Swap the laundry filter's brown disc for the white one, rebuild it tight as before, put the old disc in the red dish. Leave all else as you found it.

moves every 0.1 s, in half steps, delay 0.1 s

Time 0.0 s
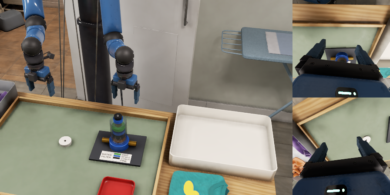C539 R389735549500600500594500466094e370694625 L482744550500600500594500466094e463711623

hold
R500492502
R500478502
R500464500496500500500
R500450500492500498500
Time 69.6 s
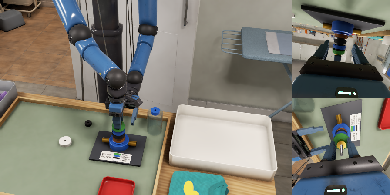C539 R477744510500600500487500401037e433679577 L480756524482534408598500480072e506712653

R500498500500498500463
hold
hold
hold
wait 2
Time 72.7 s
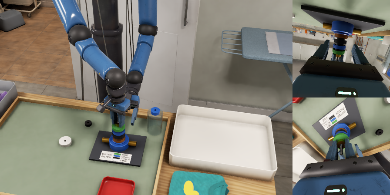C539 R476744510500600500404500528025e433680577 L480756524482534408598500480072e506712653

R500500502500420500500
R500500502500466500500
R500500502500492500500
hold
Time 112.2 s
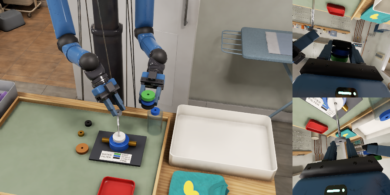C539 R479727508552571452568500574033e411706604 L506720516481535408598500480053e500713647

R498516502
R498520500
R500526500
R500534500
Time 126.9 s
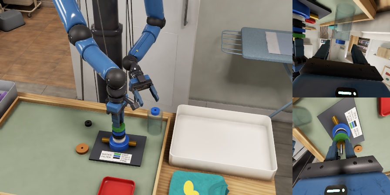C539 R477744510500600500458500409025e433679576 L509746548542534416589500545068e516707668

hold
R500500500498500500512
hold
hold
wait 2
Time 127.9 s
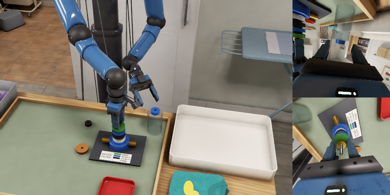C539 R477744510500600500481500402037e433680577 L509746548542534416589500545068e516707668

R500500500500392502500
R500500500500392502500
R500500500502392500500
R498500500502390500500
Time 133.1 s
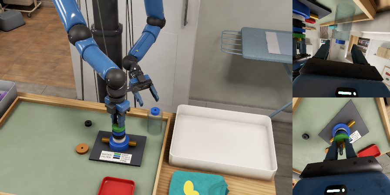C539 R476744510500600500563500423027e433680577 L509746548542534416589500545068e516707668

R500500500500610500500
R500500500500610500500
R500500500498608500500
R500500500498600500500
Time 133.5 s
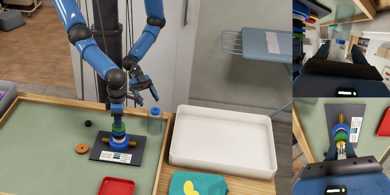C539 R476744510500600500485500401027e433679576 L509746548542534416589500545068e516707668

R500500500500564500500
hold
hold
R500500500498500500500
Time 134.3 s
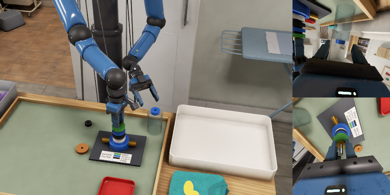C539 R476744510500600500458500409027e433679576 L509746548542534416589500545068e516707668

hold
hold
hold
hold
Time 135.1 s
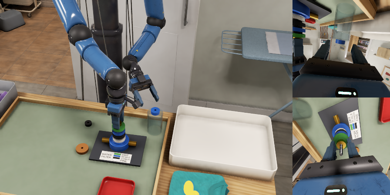C539 R476744510500600500492500400037e433679576 L509746548542534416589500545068e516707668

R500498500500392500500
R500498500500392500500
R500500502500390500500
R500500502500390500500
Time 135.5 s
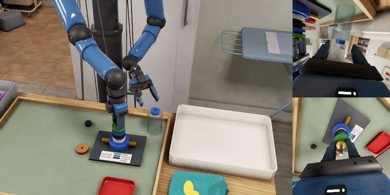C539 R477744510500600500568500427037e433680577 L509746548542534416589500545068e516707668

R500500500502392500500
R500500500502392502500
R500498500500392500500
R500498500500390500500
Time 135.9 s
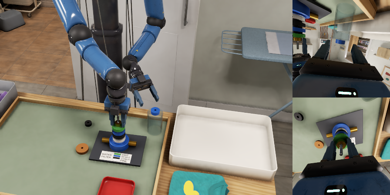C539 R477744510500600500600500501037e433679577 L509746548542534416589500545068e516707668

R498500500500390500500
R500500500500390500500
R500500500500390500500
R500500502500392500500
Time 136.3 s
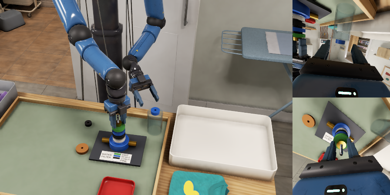C539 R477744510500600500566500576037e433680577 L509746548542534416589500545068e516707668

R500500502500392502500
R500500500500390502500
R500498500500390500500
R500498500500392500500
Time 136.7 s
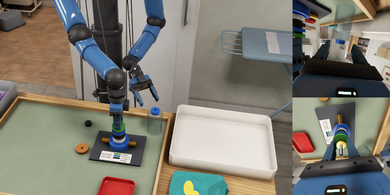C539 R477744510500600500488500599037e433680577 L509746548542534416589500545068e516707668

R500500500500392500500
R500500500502390500500
R498500500500390502500
R500498500500392500500
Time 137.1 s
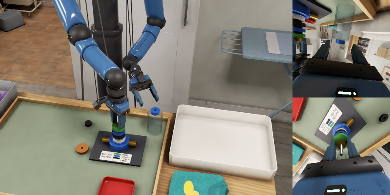C539 R476744510500600500418500557037e433680577 L509746548542534416589500545068e516707668

R500500502500400500500
R500500500500438500500
R500500500500478500500
R500498500
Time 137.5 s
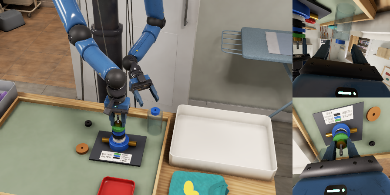C539 R477744510500600500401500512037e433680577 L509746548542534416589500545068e516707668

hold
R500500500500500500463
hold
hold
hold
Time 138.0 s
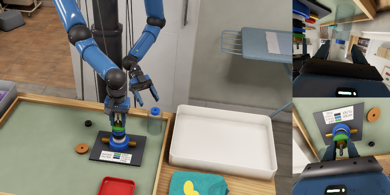C539 R477744510500600500401500512030e433680577 L509746548542534416589500545068e516707668

hold
hold
R500498500500508500500
R500498500500546500500
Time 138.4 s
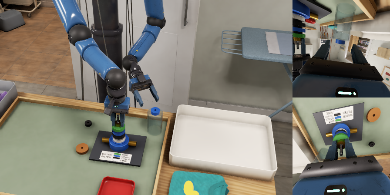C539 R476744510500600500401500514026e433680577 L509746548542534416589500545068e516707668

R500498500500588500500
R500498500500606500500
R500498500500610500500
R500498500500610500500
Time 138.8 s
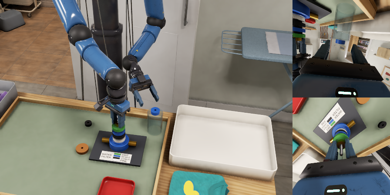C539 R476744510500600500437500578026e433679577 L509746548542534416589500545068e516707668

R500498500498608500500
R500498500498608500500
R500498500498610500500
R500498500498610500500
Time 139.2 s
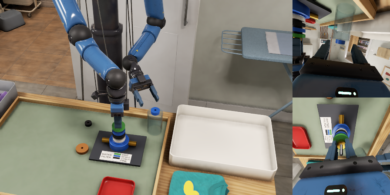C539 R476744510500600500516500599026e433679577 L509746548542534416589500545068e516707668

R500498500498608500500
R500498500498610500500
R500498500498610500500
R500498500498608500500
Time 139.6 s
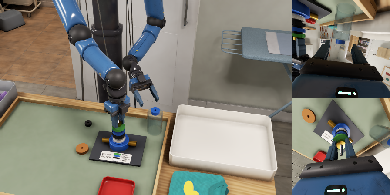C539 R476744510500600500584500555026e433680577 L509746548542534416589500545068e516707668

R500498500500608500500
R500498500500610500500
R500498500498610500500
R500498500498610500500
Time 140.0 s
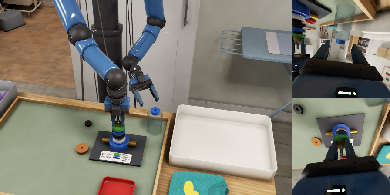C539 R477744510500600500597500474026e433680577 L509746548542534416589500545068e516707668

R500498500500610500500
R500498500500608500500
R500498500498608500500
R500498500498610500500
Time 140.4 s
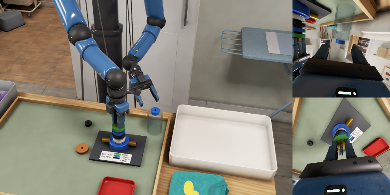C539 R477744510500600500546500411026e433679577 L509746548542534416589500545068e516707668

R500498500498610500500
R500498500498608500500
R500498500498602500500
R500498500498564500500
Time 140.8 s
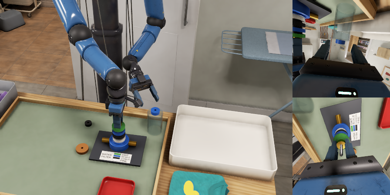C539 R477745510500600500467500406026e433679576 L509746548542534416589500545068e516707668

hold
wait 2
R500498500500500500511
hold
hold
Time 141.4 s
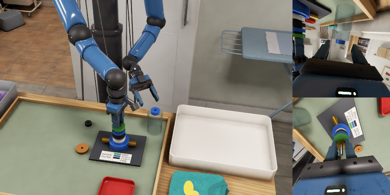C539 R477745510500600500458500409026e433679576 L509746548542534416589500545068e516707668

hold
hold
hold
R498500502500476500500
R498500502500430500500
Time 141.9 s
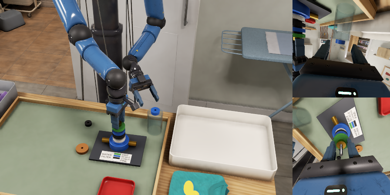C539 R477744510500600500461500408037e433679577 L509746548542534416589500545068e516707668

R500500500500400500500
R500500500500394500500
R500500500500392500500
R500500500500390500500
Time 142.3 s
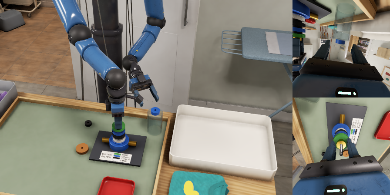C539 R476744510500600500532500405037e433680577 L509746548542534416589500545068e516707668

R500500500500390500500
R500500500500392500500
R500500500502392502500
R500498500502390502500
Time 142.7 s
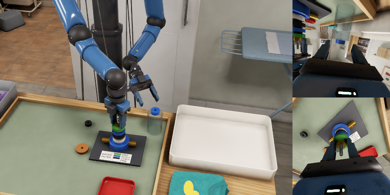C539 R476745510500600500592500461037e433679576 L509746548542534416589500545068e516707668

R500498500500390500500
R500500502500392500500
R500500502500392500500
R500498500500390500500
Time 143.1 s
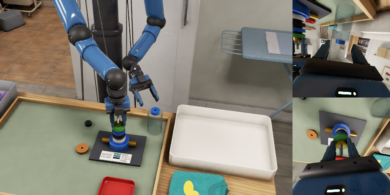C539 R477745510500600500591500542037e433680577 L509746548542534416589500545068e516707668

R498500500500390500500
R500500500500392500500
R500500500502390502500
R500498500500390502500
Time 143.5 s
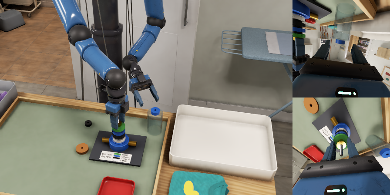C539 R476745510500600500530500595037e433679576 L509746548542534416589500545068e516707668

R500498500500392500500
R500500502500392500500
R500500500500390500500
R500500500500390500500
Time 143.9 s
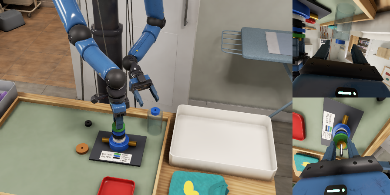C539 R477744510500600500449500586037e433680577 L509746548542534416589500545068e516707668

R500498500500392500500
R500500500500392500500
R500500500500416502500
R500500500500460500500
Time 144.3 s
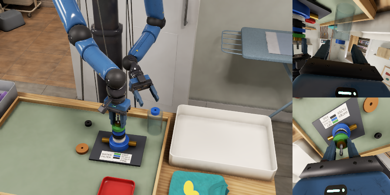C539 R476745510500600500403500522037e433679577 L509746548542534416589500545068e516707668

R500498502500490500500
hold
R500500500
hold
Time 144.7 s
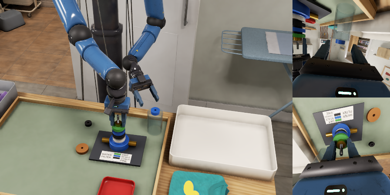C539 R477744510500600500401500512037e433680577 L509746548542534416589500545068e516707668

hold
R500498500500500500463
hold
hold
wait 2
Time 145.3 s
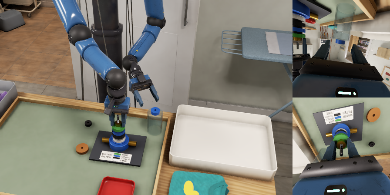C539 R476744510500600500401500512027e433680577 L509746548542534416589500545068e516707668

hold
R500500500500526500500
R500500500500570500500
R500500500500598500500
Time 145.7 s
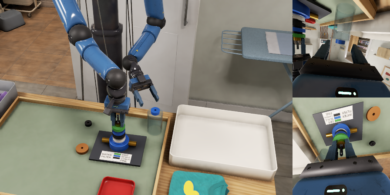C539 R476744510500600500404500528025e433679577 L509746548542534416589500545068e516707668

R500500500500608500500
R500500500500608500500
R500500500498608500500
R500500500498610500500
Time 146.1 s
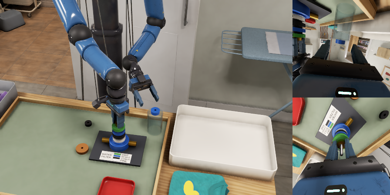C539 R476744510500600500454500589025e433679576 L509746548542534416589500545068e516707668

R500500500498610500500
R500500500498608500500
R500500500498608500500
R500500500498610500500
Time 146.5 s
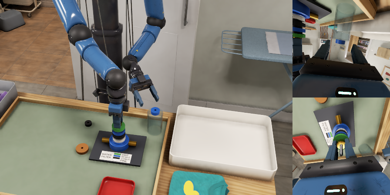C539 R476744510500600501535500594025e433679576 L509746548542534416589500545068e516707668

R500500498498610500500
R500500498498610500500
R500500498498610500500
R500500498498610502500
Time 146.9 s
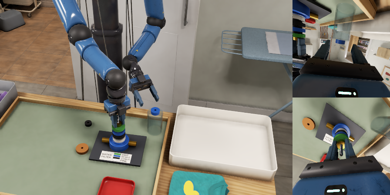C539 R476745510500600501593499536025e433679576 L509746548542534416589500545068e516707668

R500500498498608502500
R500500498498608502500
R500500498498608502500
R500500498498610502500
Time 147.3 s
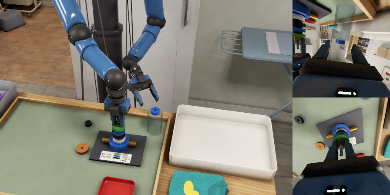C539 R477745510500600500589500455025e433679576 L509746548542534416589500545068e516707668

R500500498498610502500
R500500498498610500500
R500500500498610500500
R498500500498608500500
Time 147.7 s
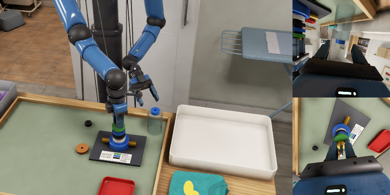C539 R477745510500600500526500403025e433679576 L509746548542534416589500545068e516707668

R498500500498608500500
R500500500498584500500
R500500500498540500500
hold
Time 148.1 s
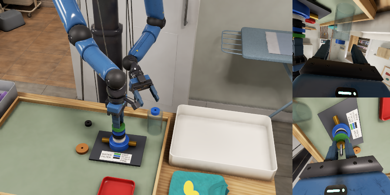C539 R477745510500600500460500409025e433679576 L509746548542534416589500545068e516707668

hold
R500500500500500502512
hold
R498500500498500500500
